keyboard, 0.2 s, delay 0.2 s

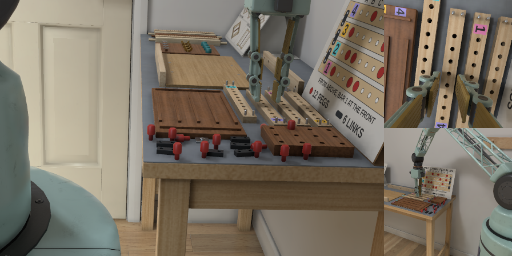R 178 279 1123, 0 100 -1, 99 0 11, 31. Camera 327, 2 32 95, 100 -6 0

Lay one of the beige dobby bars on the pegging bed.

> f3
